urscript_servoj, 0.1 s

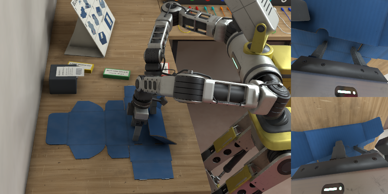R joints 91 41 -102 114 -83 52 -123, 386 -34 52, 0 49 -87, -20 85 48, 0. L joints 107 13 -123 94 -83 58 -103, 459 38 16, 14 0 -99, -1 100 0, 75. Torso joints 291. Base. Camera 595 1378 1093, -10 -82 -57, -99 9 5
servoj([1.5955, 0.7120, -1.7778, 1.9910, -1.4477, 0.9054, -2.1393]) # right
rq_move(255) # right
servoj([1.8630, 0.2277, -2.1545, 1.6466, -1.4458, 1.0174, -1.7923]) # left
rq_move(81) # left
set_torso([0.291])
set_base([0.000, 0.000, 0.0000])

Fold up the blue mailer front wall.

servoj([1.6966, 0.7027, -1.7997, 2.0809, -1.4379, 0.9464, -1.9120]) # right
servoj([1.8478, 0.2206, -2.1730, 1.6397, -1.4514, 0.9937, -1.7965]) # left
set_torso([0.290])
set_base([0.000, 0.000, -0.0001])
